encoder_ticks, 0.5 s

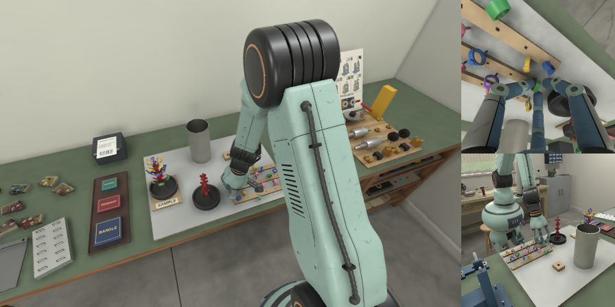R joints 17 32 122 39 12 -133, 416 -112 39, 18 5 -98, 19 98 8, 17, tips 0 -16 147, 14 8 147, -14 8 146. Torso joints 285. Base. Camera 37 164 736, 56 -40 -73, -58 -82 0
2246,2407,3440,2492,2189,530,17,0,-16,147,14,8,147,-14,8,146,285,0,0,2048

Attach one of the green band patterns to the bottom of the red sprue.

2244,2412,3439,2503,2186,520,6,0,-11,146,7,4,147,-11,6,147,285,0,0,2048
